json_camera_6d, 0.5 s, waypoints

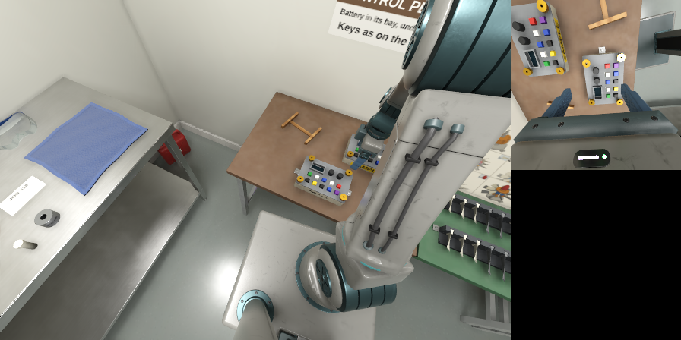R 339 -51 676, 0 47 88, -45 79 -42, 90. Base. Camera 785, 0 -47 -88
{"arm": {"position": [0.339, -0.051, 0.676], "rotation": [0.895, 0.393, -0.210, -0.446, 0.790, -0.421], "gripper": 0.090}, "base": [0.000, 0.000, 0.000]}

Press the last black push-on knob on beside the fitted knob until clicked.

{"done": true}
